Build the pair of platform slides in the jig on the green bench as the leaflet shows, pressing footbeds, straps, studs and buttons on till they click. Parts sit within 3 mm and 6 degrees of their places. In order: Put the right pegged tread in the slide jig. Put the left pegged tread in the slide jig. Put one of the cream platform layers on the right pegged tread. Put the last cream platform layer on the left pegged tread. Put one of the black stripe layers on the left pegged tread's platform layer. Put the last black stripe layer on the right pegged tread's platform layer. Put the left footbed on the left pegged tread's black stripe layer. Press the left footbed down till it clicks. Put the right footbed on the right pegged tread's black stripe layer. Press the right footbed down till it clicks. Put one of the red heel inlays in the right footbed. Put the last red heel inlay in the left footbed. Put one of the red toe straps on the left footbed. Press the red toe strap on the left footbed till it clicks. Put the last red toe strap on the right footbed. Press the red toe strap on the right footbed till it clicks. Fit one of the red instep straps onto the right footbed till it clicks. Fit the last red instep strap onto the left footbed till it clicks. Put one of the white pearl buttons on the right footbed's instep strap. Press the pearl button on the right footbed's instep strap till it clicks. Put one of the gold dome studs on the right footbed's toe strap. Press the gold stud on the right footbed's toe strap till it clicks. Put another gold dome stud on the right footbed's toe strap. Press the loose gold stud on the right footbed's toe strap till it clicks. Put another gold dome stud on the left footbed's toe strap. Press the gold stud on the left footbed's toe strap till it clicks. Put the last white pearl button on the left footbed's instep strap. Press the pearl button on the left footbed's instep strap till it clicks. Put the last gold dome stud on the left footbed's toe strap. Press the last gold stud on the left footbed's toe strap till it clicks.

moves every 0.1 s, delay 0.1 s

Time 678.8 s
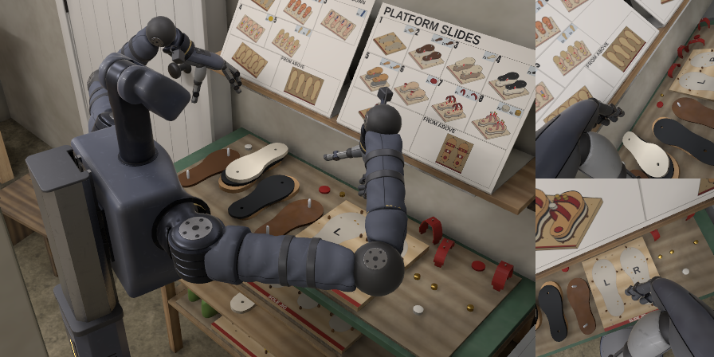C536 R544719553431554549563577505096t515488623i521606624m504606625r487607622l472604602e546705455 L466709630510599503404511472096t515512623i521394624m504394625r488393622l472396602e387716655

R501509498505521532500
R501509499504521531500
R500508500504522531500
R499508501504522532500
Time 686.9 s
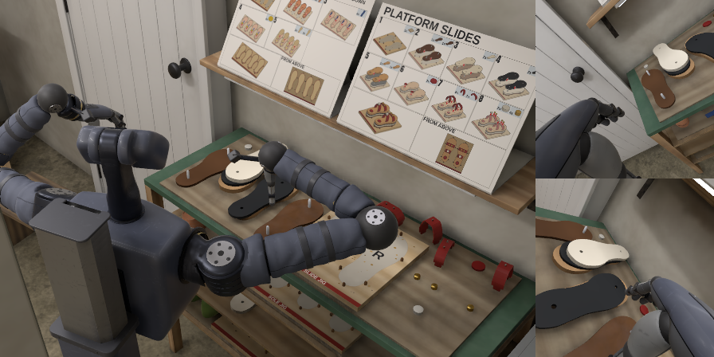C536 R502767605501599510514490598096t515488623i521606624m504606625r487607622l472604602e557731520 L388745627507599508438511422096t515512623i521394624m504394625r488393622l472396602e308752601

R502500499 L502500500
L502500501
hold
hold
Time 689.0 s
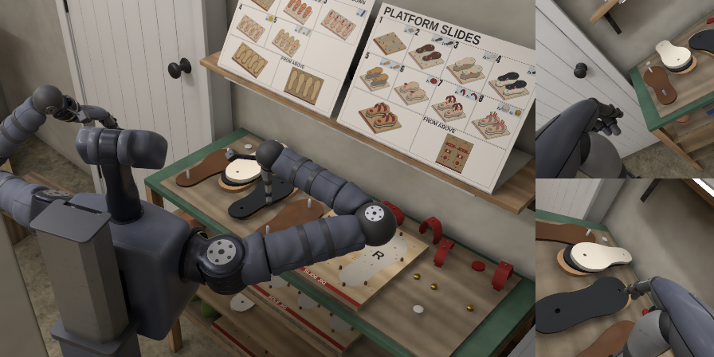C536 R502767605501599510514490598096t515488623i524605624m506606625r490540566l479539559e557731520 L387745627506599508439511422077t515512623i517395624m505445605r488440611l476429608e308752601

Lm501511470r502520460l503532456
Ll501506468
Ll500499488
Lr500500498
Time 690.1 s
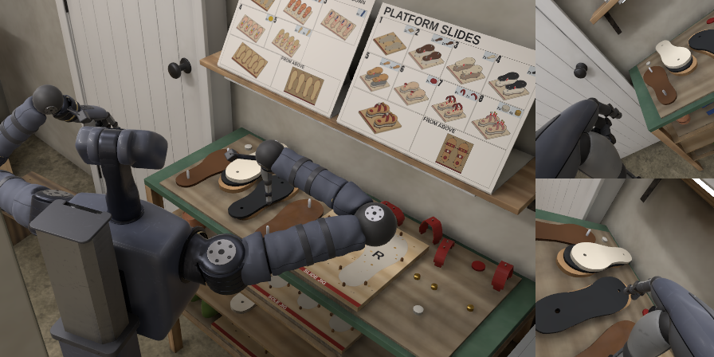C536 R502767605501599510514490598096t515488623i524605624m506606625r490540566l479539559e557731520 L387745627506599508439511422072t515512623i515395624m506456575r490460566l479461560e308752601

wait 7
R495501505500498500500t500502501i500496501m500497500 L500508504499500501500t500498501i500503501
R490502512500495500500t500505501i500494501m500495500 L500518509498500502500t500496501
R483504521499491499500t500504501m500495500 L499530515498500504500i500503501
R477506529499488499500t500504501i500499500m500499500 L498541519498501504500
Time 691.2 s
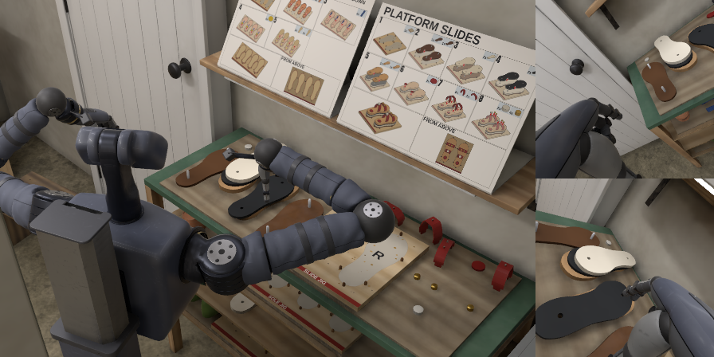C536 R498768610501600510507490599094t515492624i524600625m506602625r490540566l479539559e555731526 L387752631503600506439507421068t515509624i515397625m506456575r490460566l479461560e306753598

R471508535499485499500t500508502i500497501m500498501r500500499l500500499 L498552522498502504500
R468508539499483499500t500502500i500501500m500498500r500501500l500500501e484500541 L499558523500503505500
R466509541499482499500i499500500r500501500l500500501e481501542 L500561521503504504500
R465509542500482499500t500497499i500501499r500500501l500500501e477504543 L500563519505505503500
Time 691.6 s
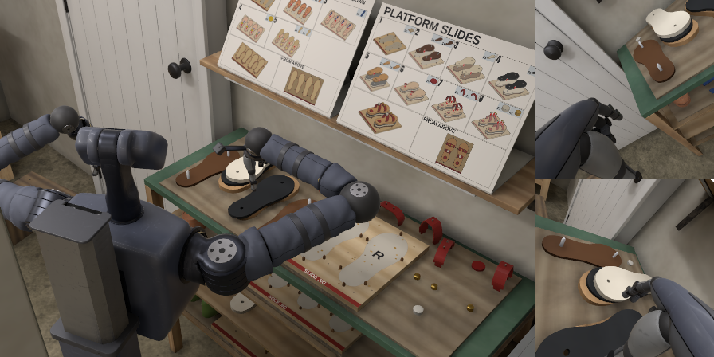C536 R485772627501600507482493598089t515496625i524600626m506600625r490541566l479539560e548731544 L386777640496600505435502424066t515508624i515398625m506456575r490460566l479461560e300748589

R465509542500482499500e475505541 L499562514507506501500
R466509542500481499500r500499500e472507540 L498561509509507499500
R466509542500481499500e469509539 L497555501510509498500t500501500
R466510542500482499500e465512538 L499548494511511497500
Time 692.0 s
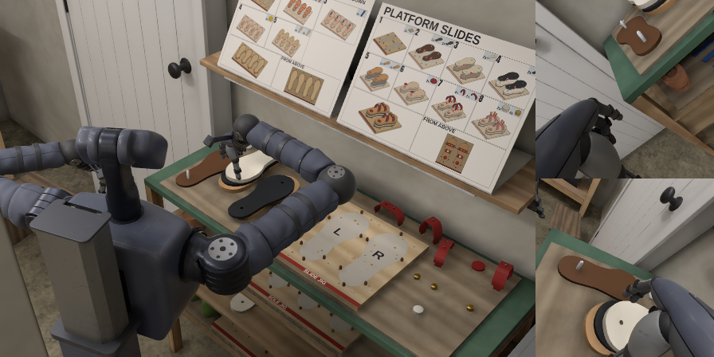C536 R470776645501600506456495589091t515494624i524599625m506600625r490540566l479539560e536734563 L385803645497598517427510432066t515508624i515398625m506456575r490460566l479461560e299739586

R467511541500482499500e461514537 L502540489511513497500
R470511540500482499500e459515533 L505534485511515497500
R479509536498482500500e459514528 L508528483510517497500
R487508530496484500500 L511522481510519497500
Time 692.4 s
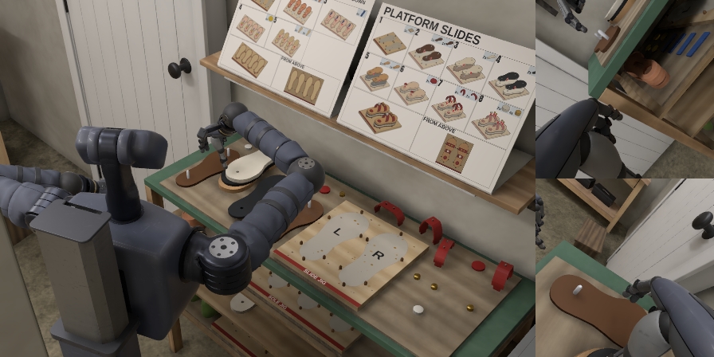C536 R457781662500600504433498574091t515494624i524599625m506600625r490540566l479539560e518740578 L388818639507594532415522452067t515509624i515398625m506456575r490460566l479461560e298741585

R493509520497489500500 L515517480509521497500
R496510511498493500500 L517515479509523497500
R500506505 L517513478508525497500
R500502501 L517513478507525499500
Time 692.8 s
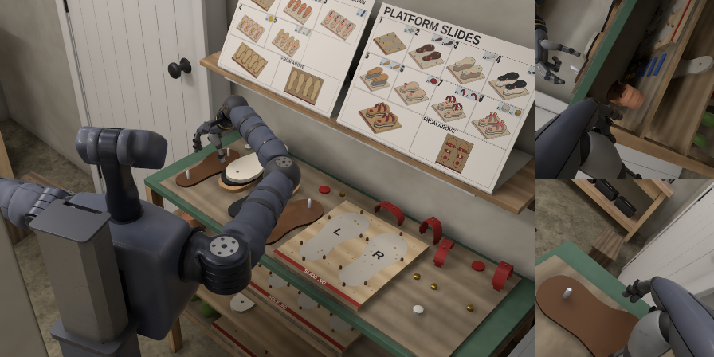C536 R455784668500600499425500566091t515494624i524599625m506600625r490540566l479539560e508744583 L395825630524589539406531487067t515509624i515398625m506456575r490460566l479461560e298746585

L515512482505520500500
L513510486503515501500
L511510489503513502500
Re500503500 L514511489504514502500e506516509
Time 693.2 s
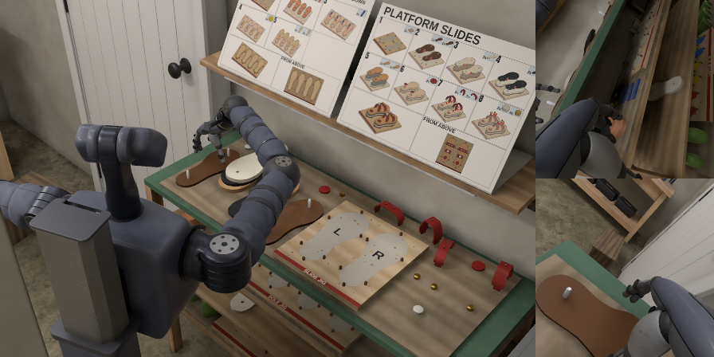C536 R455784668500600500425500566091t515494624i524599625m506600625r490540566l479539560e508742583 L401829624533587537405530513067t515509624i515398625m506456575r490460566l479461560e300751588

L523515485505516503500
L531518481506519503500
L538521481509521502500
L542525479510520502500
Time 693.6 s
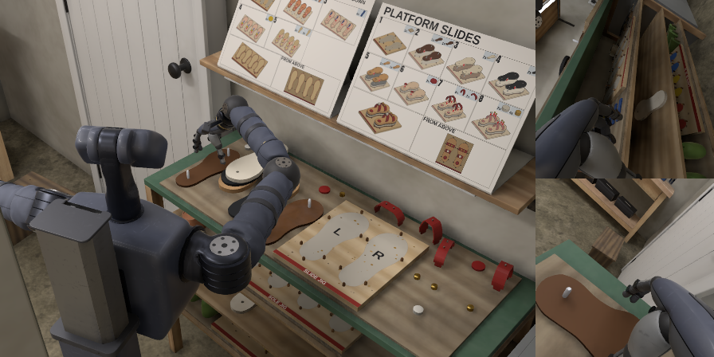C536 R455784668500600500425500566091t515494624i524599625m506600625r490540566l479539560e508744583 L414837616540585536412524541067t515509624i515398625m506456575r490460566l479461560e307763597

L544527480511518501500
L545529481511516500500
L545531479512514499500
L545530478513512497500
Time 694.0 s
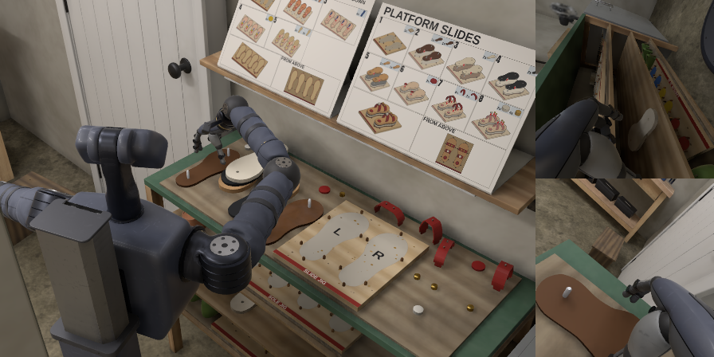C536 R455784668500600500425500566091t515494624i524599625m506600625r490540566l479539560e508744583 L434850607549578538425514565067t515509624i515398625m506456575r490460566l479461560e322781605

L545531477514509495500
L544530478515507494500
L538528479515505494500
L532524482514503494500
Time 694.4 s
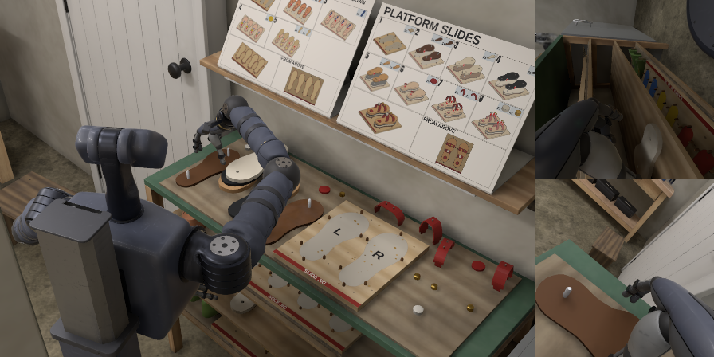C536 R455784668500600500425500566091t515494624i524599625m506600625r490540566l479539560e508744583 L453863598559565547434505575067t515509624i515398625m506456575r490460566l479461560e336803596

L524517487511501495500
L516511491507501497500
L507506495e505511488
L502501499501500499500e500506493
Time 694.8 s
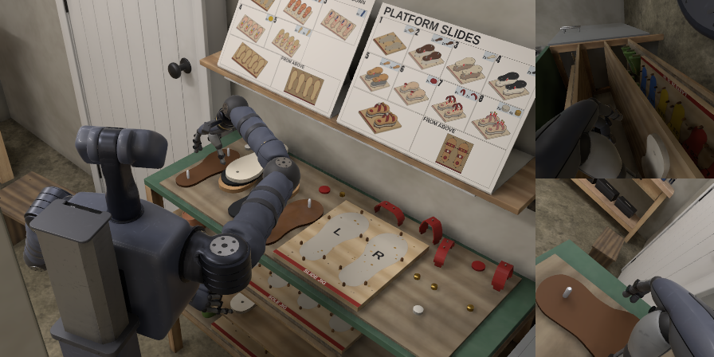C536 R455784668500600500425500566091t515494624i524599625m506600625r490540566l479539560e508744583 L461868594563557553436500577067t515509624i515398625m506456575r490460566l479461560e341813587

Le499502498
L500499500
hold
R500501500
R500507499
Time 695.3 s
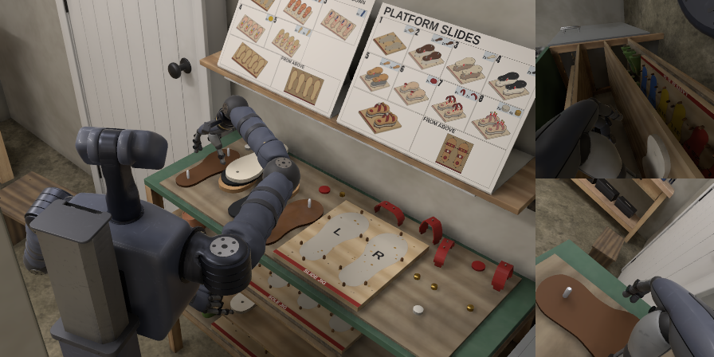C536 R455784668500600500425500566091t515494624i524599625m506600625r490540566l479539560e508744583 L461868594563556554435500576067t515509624i515398625m506456575r490460566l479461560e341813586

R499513499
R500515499
R500514499
R500512499
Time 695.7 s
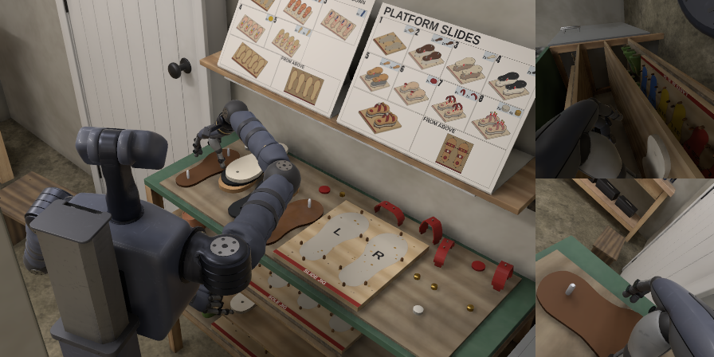C536 R455789668500600500425500566091t515494624i524599625m506600625r490540566l479539560e509747582 L461868594563556553435500576067t515509624i515398625m506456575r490460566l479461560e341813586

R499510499t500505500i500494500m500496500
R499508500t500513500i500487500m500488500
R500507500m500488500
R500505500t500499500i500494500m500494500
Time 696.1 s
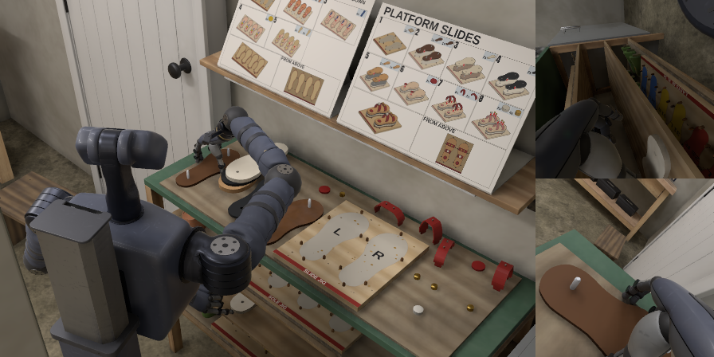C536 R455793667500600500425500566079t515499624i524591625m506596625r490540566l479539560e509749582 L461868594563556553435500576067t515509624i515398625m506456575r490460566l479461560e341813586

Rt500508501m500496500l500500499
Rt501523501i499491501m500490500r500500497l500500497
Rt501538497i499485500m500484499l501500497
Rt502541496i499483500m500481499r500500497
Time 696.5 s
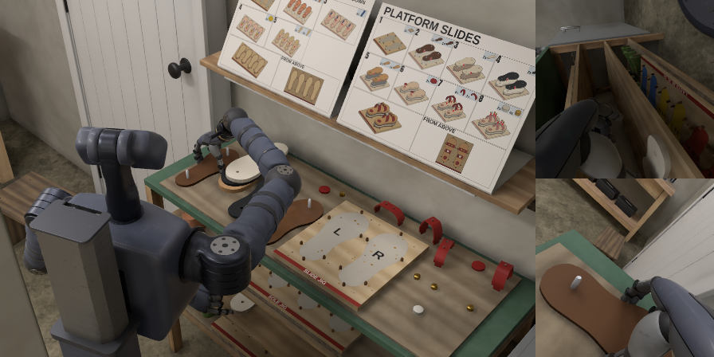C536 R455793667500600501425499566076t515500625i524589625m506594625r490540565l478539558e509749582 L461868594563556554435500576067t515509624i515398625m506456575r490460566l479461560e341813586

Rt502539495i499481499m500481498r500500497l501501497
Rt502538495i499480499m500480498r500500497
Rt502537494i499480498m500480497r500500497
Rr500500497l500500498
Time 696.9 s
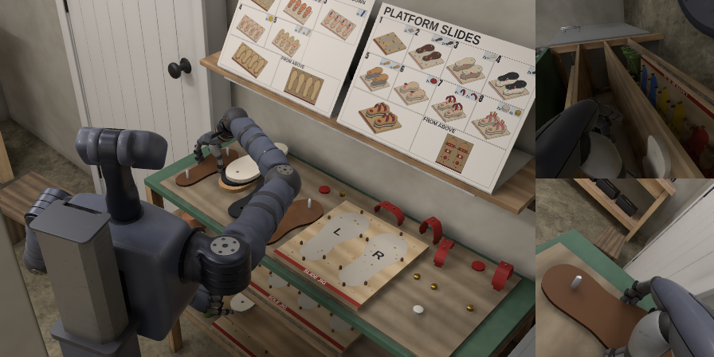C536 R455793667500600500425500566068t515506625i524586626m506591625r490540561l479540555e509749582 L461868594563556554435500576067t515509624i515398625m506456575r490460566l479461560e341813586

Rt502531495i499483498m500483498l500500498
Rt501523497i499488499m500489499r500501497l500500498 L500501501
R500502500t501519499i499491500m500492500l500501498e500497501 L503504503501500499500
R500499500t501515499i499492500m500493500 L507507506502500498500
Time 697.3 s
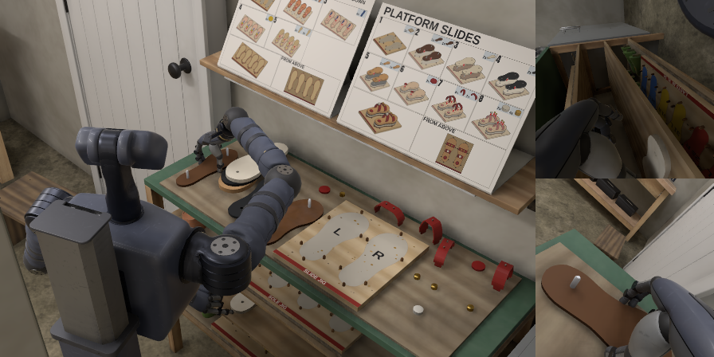C536 R455793667500600500425500566063t515508624i524583625m506588625r490540558l479540553e509749582 L461868594563556554435500576067t515509624i515398625m506456575r490460566l479461560e342813587

R500491499t501513500i499493500r499501499 L512512510502500497500
R501482496502499499500t500508500i499495500m500495500l500501499 L516516513503499496500
R503473491504499497500r500501499 L520519517504499496500
R507469484505499496500t500509500r500501499 L524520519503499496500
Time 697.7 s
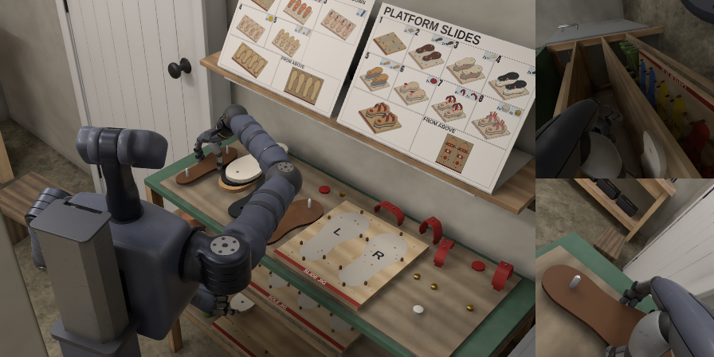C536 R455788666501600502424500565063t515508625i524583626m506588625r490541557l478541551e512745581 L467874599566550556435500576067t515509624i515398625m506456575r490460566l479461560e350814591

R513471478506499495500t501512499i499494499m500494499r500502499 L526518523503500497500
R519476472506498496500e535483478 L527516525502500498500
R528484466505499498500e542488470 L526511526
R536491462503500500500e545496464 L525507525
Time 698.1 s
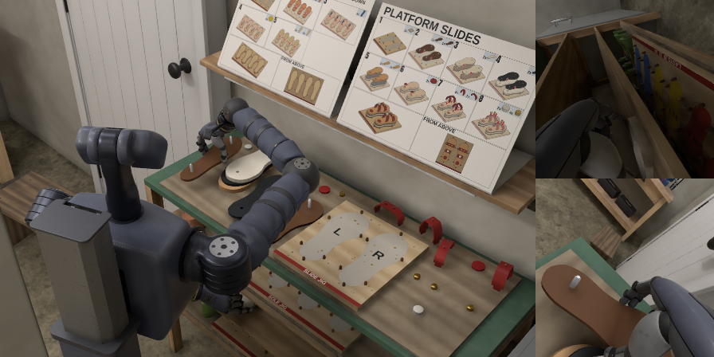C536 R462777656508599511423499564063t516507624i524583625m506588625r490543556l478542551e527738571 L479881609567545558434500575067t515509624i515398625m506456575r490460566l479461560e368812600

R541497460501500502500e545504459 L523504523
R542501460501500504500e542509456 L520502521
R543504461500500505500e538510453 L516501517
R543504461500500505500 L513501514t500496500i500506500
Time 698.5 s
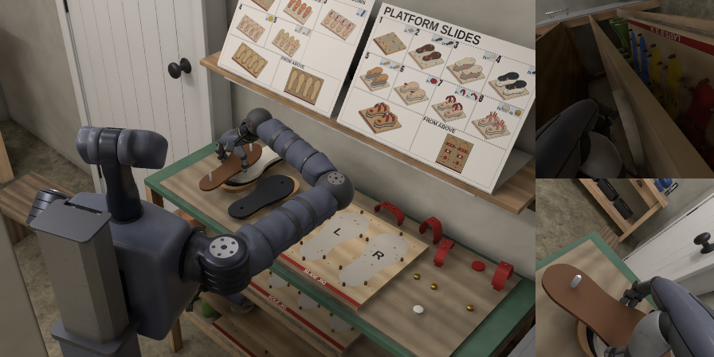C536 R479776639504599515423494564063t516507624i524583625m506588625r490543556l478542551e545741552 L488883619567545558434500575067t515509624i515398625m506456575r490460566l479461560e381807605

R543503461500500504500 L510501510t500495500i500507500
R543503461500500504500 L507500506t500495500i500506500
R543502461499500504500 L504499503t500495500i500506500
R544502461499500503500e515505447 Lt500495500i500507500
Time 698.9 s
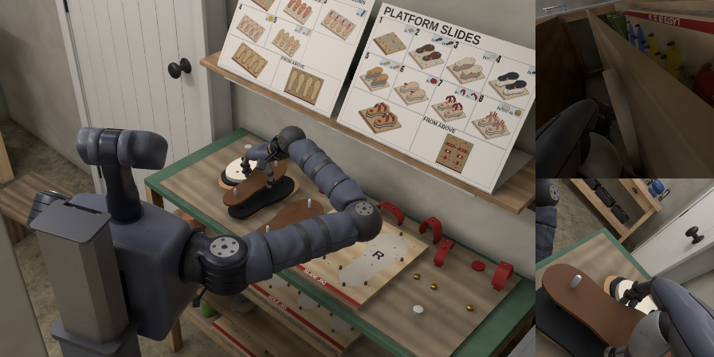C536 R497777622498599516424488564063t516507624i524583625m506588625r490543556l478542551e556746529 L491884622567546558434500575058t515504624i515405625m506456575r490460566l479461560e386806606

R545502462499500503500e512501447 Lt500495500i500507500
R544501463 Lt501495500i500501500
R544502463499500502500 L504497502t501497501i500504501
R544503463499501502500 Lt501493501i501508501m500500498r500500498l500500499
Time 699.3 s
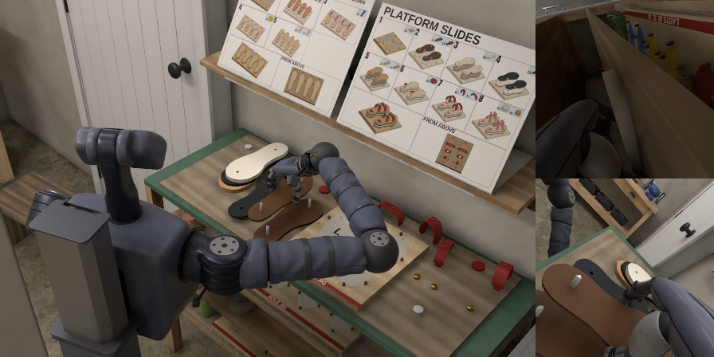C536 R515777605495599516425486564063t516507624i524583625m506588625r490543556l478542551e559747507 L491884622567546558434500575052t514500624i515409625m506456575r490460566l479461560e386806606

R544503464498500502500 Lt501489501i501514500m500500497r500500497l500500497
R544504464498500502500 Lt501487501i501514500m500500497l501500497
R545505463498500503500 L504497502m500500497r500500497
R546506462497499503500 Lm500500497r500500497l501499497
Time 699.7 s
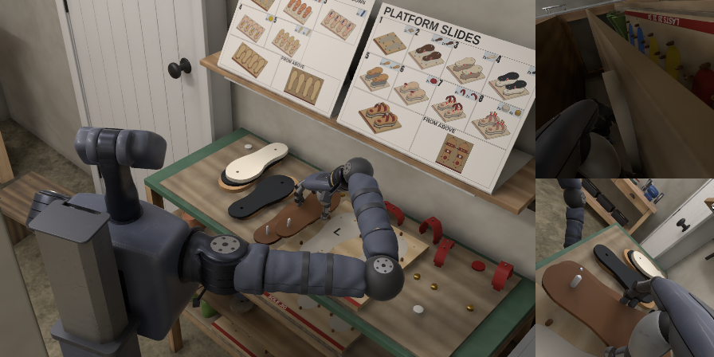C536 R533779589492599514425485565063t516507624i524583625m506588625r490543556l478542551e557747489 L491884622567546558434500575050t514499625i515412625m506456572r490460564l479461557e386806606

R544505465497499501500 Lm500500497
R541505467496499500500 Lm501500497r500500497
R540505468495499498500 Lm501500497r500500497l500500498
R540505468494500496500
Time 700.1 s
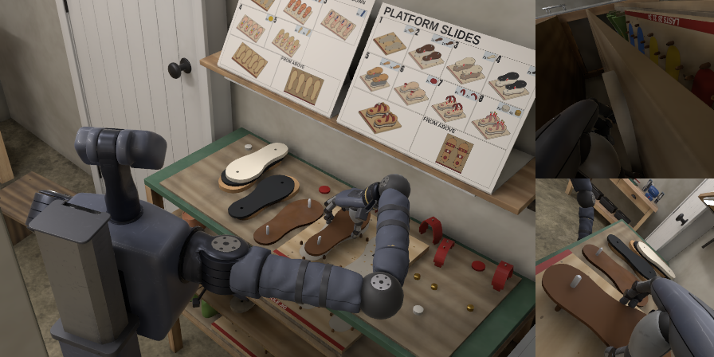C536 R551780573491599510425486564063t516507624i524583625m506588625r490543556l478542551e555746480 L491884622567546558434500575048t514498625i515413625m506456568r490460560l479460554e386806606

R537504470494500495500 Lm500500497r500499497l500500498
R532504475495500495500
R523506483496500496500 Lt502488500m500500497l500499499
R514508490497500497500
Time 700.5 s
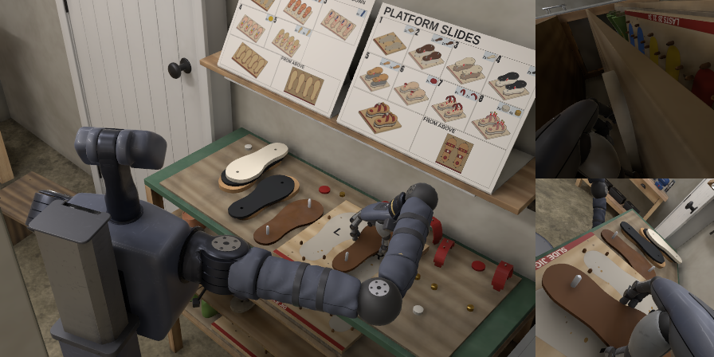C536 R566782560497600503424496565063t516507624i524583625m506588625r490543556l478542551e554745477 L491884622567546558434500575048t514497625i515414625m507456565r490460557l479460552e386806606

R507506496498500498500 Lm500499498r500499499l500499499
R503503499t499512500
hold
Lt501489500i501511500r499498499l500499500
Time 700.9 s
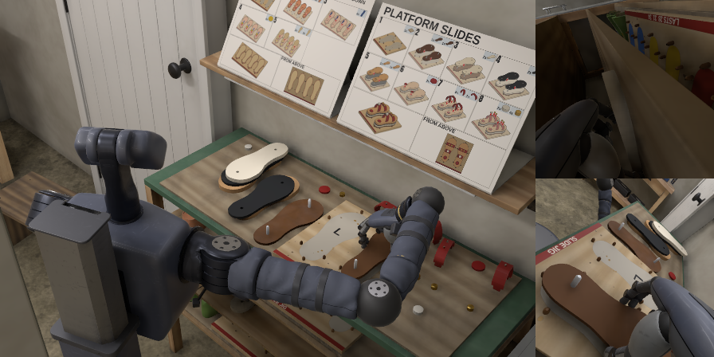C536 R568784558500600501424499565063t515507624i524583625m506588625r490543556l478542551e554745476 L491884622567546558434500575047t514497625i515414625m507455563r490459556l478459551e386806606

hold
hold
R502501501
hold
Rt501513499i499494500m500494500
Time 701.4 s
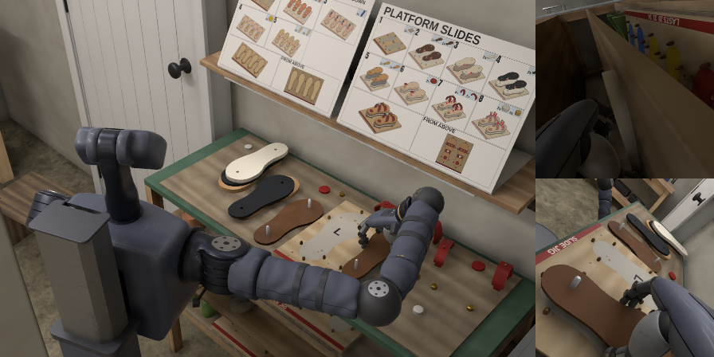C536 R568784558500600501424499565063t515507625i524583625m506588625r490543556l478542551e554745477 L491884622567546558434500575047t514496625i515414626m507455562r490457556l478458551e386806606

R501501501
hold
hold
R501502501501501500500 L503496501
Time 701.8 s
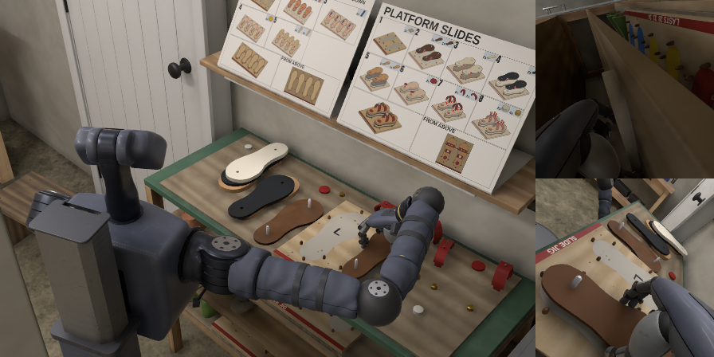C536 R568784559500600501424499565063t515508624i524583625m506588625r490543556l478542551e554745477 L491884622567546558434500575047t514496625i515414626m507455562r490457556l478458551e386806606

R502502501502502500500 L502494500
R501503500t502512500 L499493497
R500503499501501500500 L495492494
R499505499 L488493488
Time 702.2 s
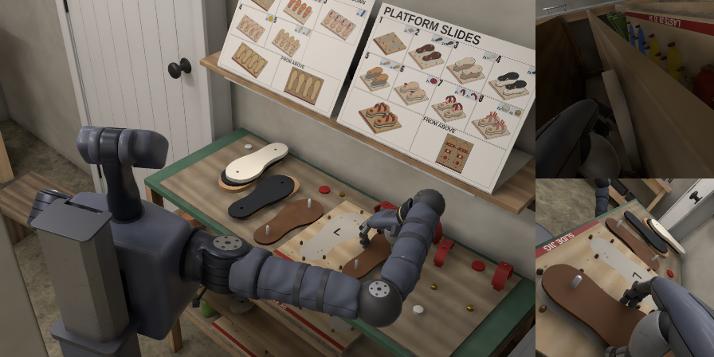C536 R569786559500600502426498567063t515508624i524583625m506588625r490543556l478542551e553745475 L491882621567546558434500576047t515497625i515414626m507455562r490457556l478458551e383806606

R499506500 L481496482
R499506501 L475495477
R500504500 L469493473
R500503500 L464493469500498500500
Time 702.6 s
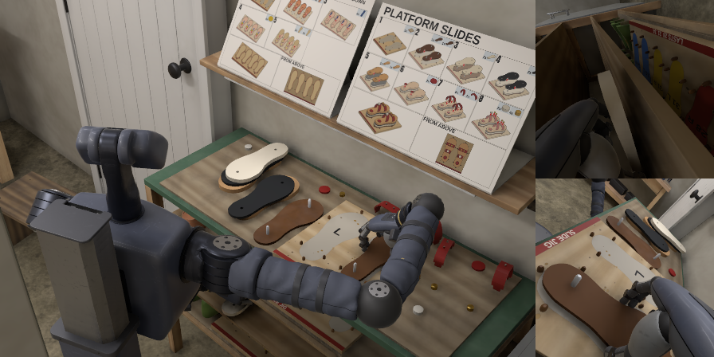C536 R569788559500600503426498567063t516507625i524583625m506588626r490543556l478542551e553745475 L482880613567546558434500575047t515496625i515414626m507455562r490457556l478458551e367811601

R500502500 L461492467500496500500
R500502499t499512499 L459491469501494499500
L458491473501492499500
L458492478500490500500
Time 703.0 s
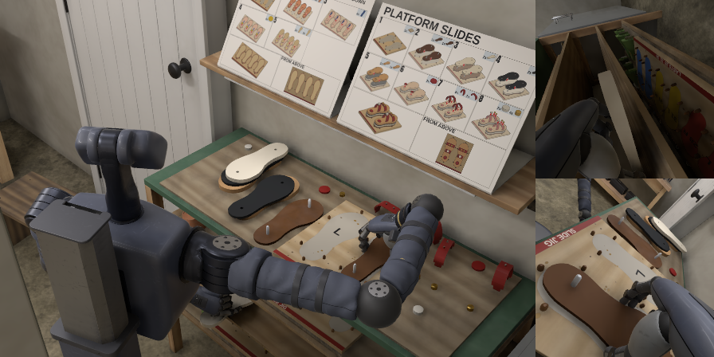C536 R569788559500600503426498567063t516507624i524583625m506587626r490543556l478542551e553745475 L464876600563545563429500571047t515496625i516414626m507455562r490457556l478458551e344818578

L461492484500489500500
L469493490501490500500
L478495494501492500500
L489498497500495500500
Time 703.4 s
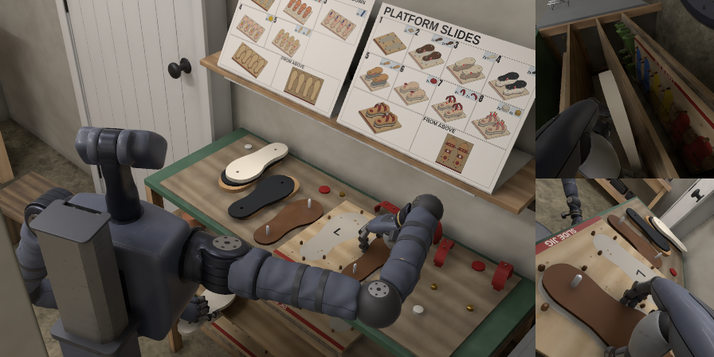C536 R569788559500600503426498567063t516507624i524583625m506588626r490543556l478542551e553745475 L448873594553545571420500560047t515496625i516414626m507455562r490457556l478458551e333818555

hold
hold
hold
R500498500
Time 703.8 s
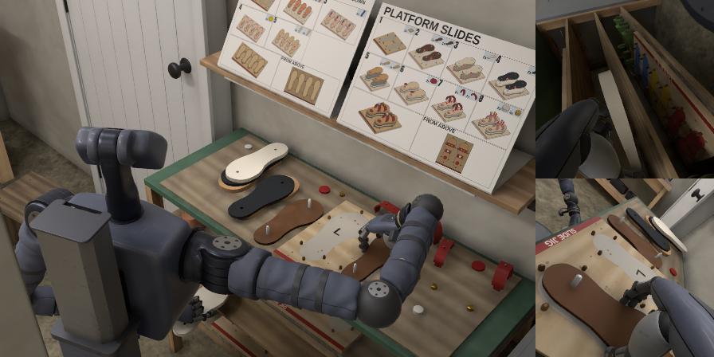C536 R569788559500600502426499567063t516507624i524583625m506588626r490543556l478542551e553745475 L446873593551546573418500558047t515496625i516414626m507455562r490457556l478458551e333818553

R500495500
R500492500
R500491500
R500491500
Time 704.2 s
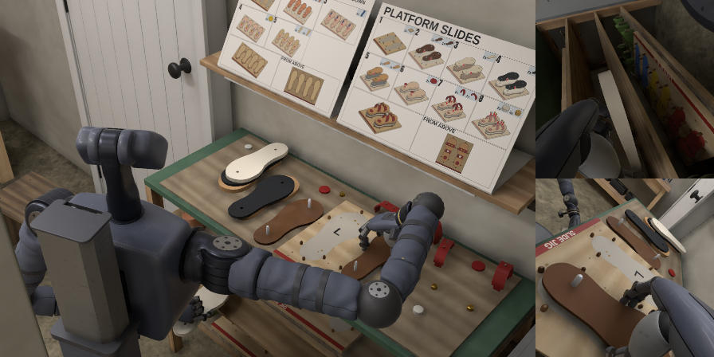C536 R569786559500600503426498567063t515507624i524583625m506588626r490543556l478542551e553745475 L446873593551546573418500558047t515496625i516414626m507455562r490457556l478458551e333818553

R500493500
hold
hold
hold
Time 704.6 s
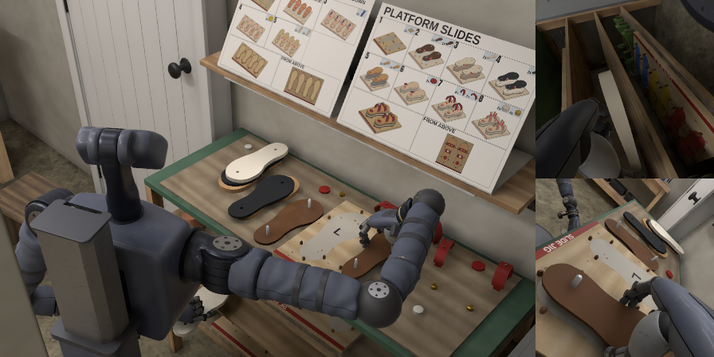C536 R569784559500600503426498567063t515507624i524583625m506588626r490543556l478542551e553745475 L447873593551546573418500558047t515496625i516414626m507455562r490457556l478458551e333818553

hold
R499499500
R499498499
R499498499
hold
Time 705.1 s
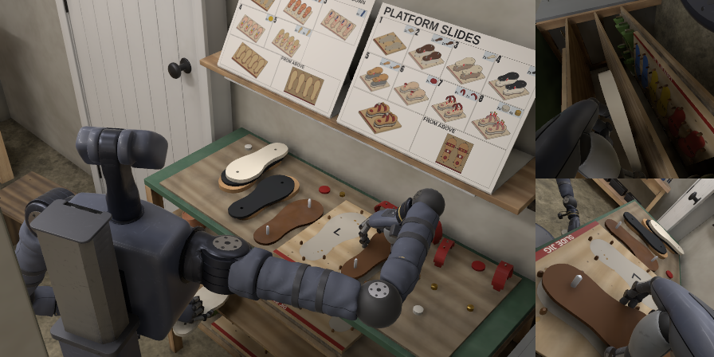C536 R569784559500600503426498567063t515507624i524583625m506588626r490543556l478542551e553745475 L447873593551546573418500558047t515496625i516414626m507455562r490457556l478458551e333818553

hold
R499502500501499500500
R499505500
R500507500501499500500
R500507500
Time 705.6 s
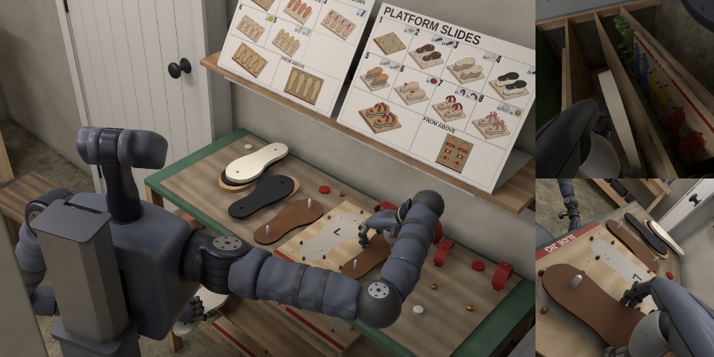C536 R568786559500600504425497566063t515507624i524583625m506588626r490543556l478542551e553745475 L447873593551546573418500558047t515496625i516414626m507455562r490457556l478458551e333818553

R500506500
R499504500
R499502500
R500501500
